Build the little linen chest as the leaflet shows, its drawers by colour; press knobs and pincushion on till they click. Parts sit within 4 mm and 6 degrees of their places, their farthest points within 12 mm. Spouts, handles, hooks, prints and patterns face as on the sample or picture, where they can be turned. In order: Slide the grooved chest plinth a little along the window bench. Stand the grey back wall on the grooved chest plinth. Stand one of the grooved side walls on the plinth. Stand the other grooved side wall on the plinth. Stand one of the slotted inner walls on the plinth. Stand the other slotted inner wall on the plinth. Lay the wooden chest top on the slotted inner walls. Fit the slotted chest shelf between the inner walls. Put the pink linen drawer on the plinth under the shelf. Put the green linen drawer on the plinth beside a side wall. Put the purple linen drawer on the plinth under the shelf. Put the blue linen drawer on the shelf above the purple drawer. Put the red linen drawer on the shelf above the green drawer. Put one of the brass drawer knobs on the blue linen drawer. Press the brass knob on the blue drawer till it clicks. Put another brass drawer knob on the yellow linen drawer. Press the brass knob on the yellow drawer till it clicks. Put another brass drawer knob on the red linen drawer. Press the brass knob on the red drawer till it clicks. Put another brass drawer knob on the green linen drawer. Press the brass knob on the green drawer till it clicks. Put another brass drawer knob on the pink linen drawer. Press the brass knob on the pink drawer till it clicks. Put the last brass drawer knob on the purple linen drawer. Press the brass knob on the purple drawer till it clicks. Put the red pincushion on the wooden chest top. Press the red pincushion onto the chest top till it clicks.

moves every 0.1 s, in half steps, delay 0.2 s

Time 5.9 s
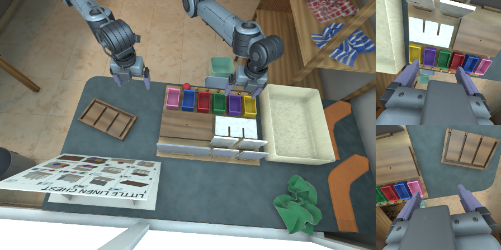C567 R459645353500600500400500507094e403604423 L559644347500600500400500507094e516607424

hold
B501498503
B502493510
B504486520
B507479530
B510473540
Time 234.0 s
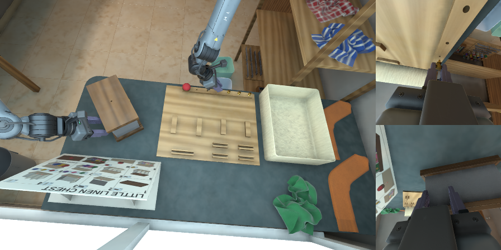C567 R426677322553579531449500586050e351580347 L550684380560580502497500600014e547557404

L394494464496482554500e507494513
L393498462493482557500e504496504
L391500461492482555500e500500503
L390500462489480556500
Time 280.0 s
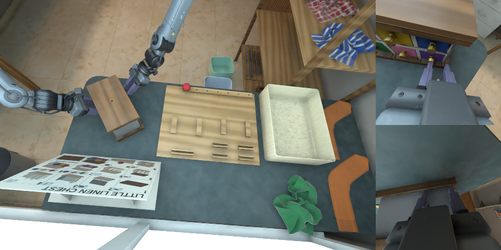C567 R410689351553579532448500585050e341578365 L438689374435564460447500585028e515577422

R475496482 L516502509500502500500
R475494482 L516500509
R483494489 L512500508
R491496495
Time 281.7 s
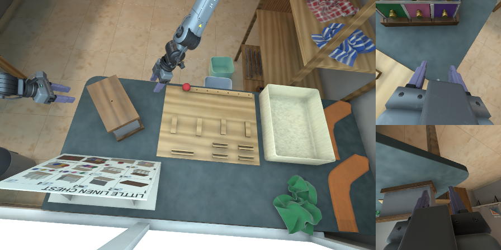C567 R381677359553578532448501585050e318564374 L477684381461591489474500597056e543560419

L612488509504526457500
L601494510503522465500
L570506508502514477500
L537516502501506490500
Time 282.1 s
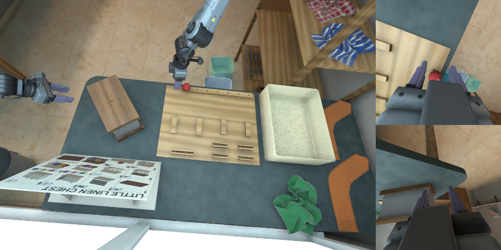C567 R381678359553578532448501585050e319564373 L505680384495600500497500600056e550554417

L513514501
hold
hold
hold
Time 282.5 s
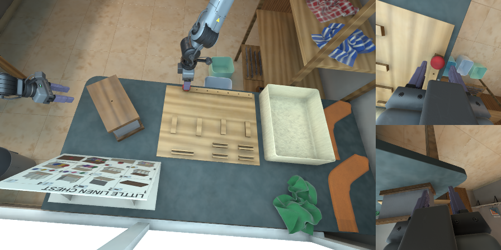C567 R381678359553578532448501585050e319564373 L510683384500600500499500600056e549554417

hold
hold
L500512500
L501524499499500499500
L501530499
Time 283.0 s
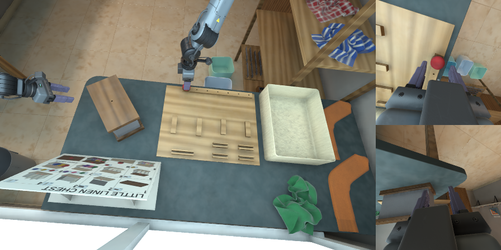C567 R381678359553578532448501585050e319564373 L510684384499600500499500600056e549555417

L500534500
L501530499e485516483
L501522499
L503512497
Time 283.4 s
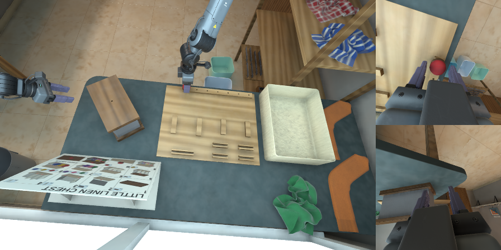C567 R380678359553578532448500585050e319564373 L510691384500600500499500600056e545559414

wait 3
L500500500500500500460
L500500500500500500460
L500500500500500500460
hold
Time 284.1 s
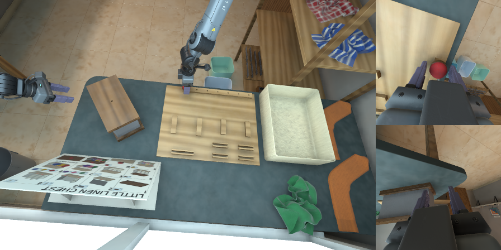C567 R381678359553578532448501585050e319564373 L511692384500600500499500600056e545559413

L500500500500500500460
L500500500500500500490
L500490500500500500490
L500476500500500500490
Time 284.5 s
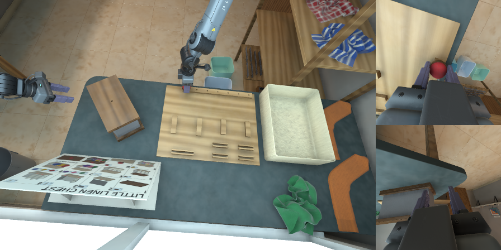C567 R381678359553578532448501585050e319564373 L511692384500600500499500600041e545559413

L489458495500498500500
L468444484500494500500
L441438469500488500500
L418440459500482500500
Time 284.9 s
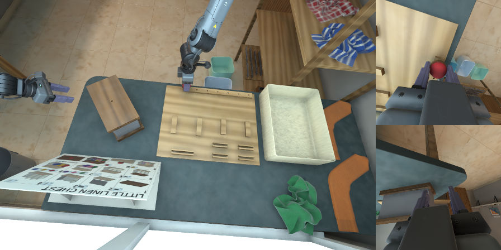C567 R381678359553578532448501585050e319564373 L509685383500600499498501600041e548556415

L402444452500480500500
L395448451501478499500
L395452448500478500500e452546466
L395454448500478500500
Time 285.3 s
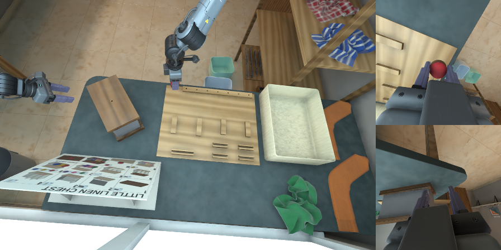C567 R381678359553578532448501585050e319564373 L487671372501600500482500598041e543561412

L398454448500478500500
L394456449501478501500
L395458448500478500500
L394460447501478499500
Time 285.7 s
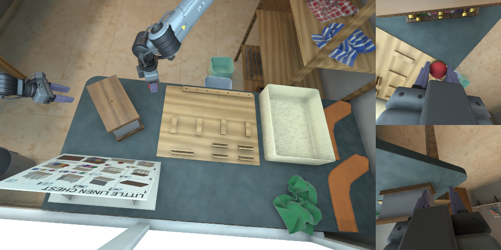C567 R381678359553578532448501585050e319564373 L467662362500600499468501595041e527573405

L395466448501478499500
L397472449500480500500e367530493
L412486459500484500500e404516494
L438510475500490500500e461502471
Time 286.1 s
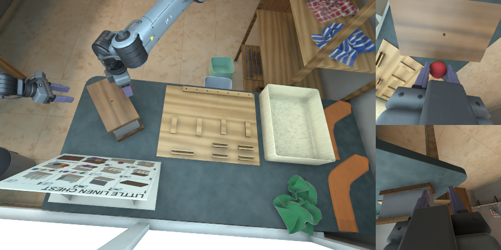C567 R380678359553578532448500585050e319564373 L444653350500600500453500588041e498582401

L470526483
L493530490
L500524500
L501514501
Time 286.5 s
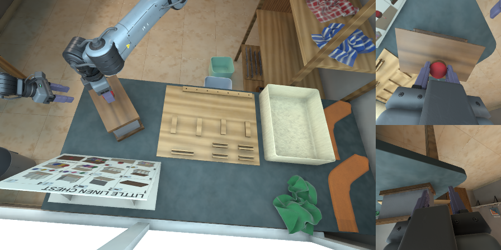C567 R381678359553578532448501585050e319564373 L432657345501600500447500585041e494582395

L500506500
L500502500
hold
hold
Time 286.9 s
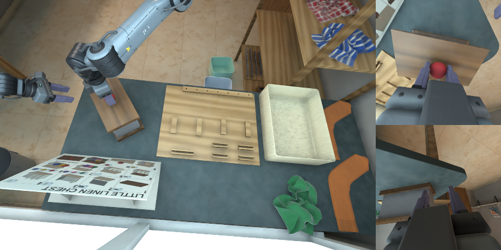C567 R380678359553578532448501585050e319564373 L432659345500600500447500585041e496582393

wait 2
L500502500
L501506501
L503508500
L501506501
L500506500
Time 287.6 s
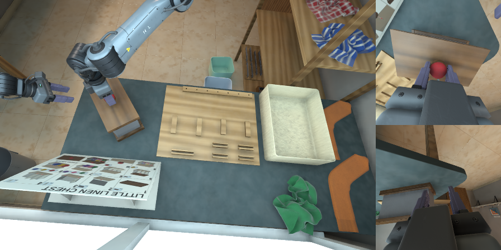C567 R381678359553578532448501585050e319564373 L433660345500600500447500585041e496581393

L500508500
L500510500
L500508500
L500504500
